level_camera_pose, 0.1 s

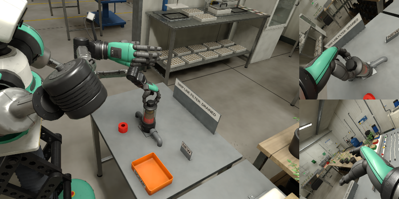R 16 313 712, 77 14 63, 64 -15 -75, 96, tips 15 -12 123, 21 106 124, 4 106 125, -13 107 122, -28 104 102. L 62 706 900, -1 100 -1, -88 -1 -47, 44, tips 15 -17 124, 24 -76 125, 6 -76 125, -10 -41 63, -22 -39 59. Base. Camera 910, 5 61 79, 100 -8 0
R504578428577514563564485425096t500500500i500500500m500500500r500500500l500500500 L515677475499600499412499453044t500500500i500500500m500500500r500500500l500500500 B500500500

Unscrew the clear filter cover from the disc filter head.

L516676475500600499400500499044t501501500m500501500r500500502
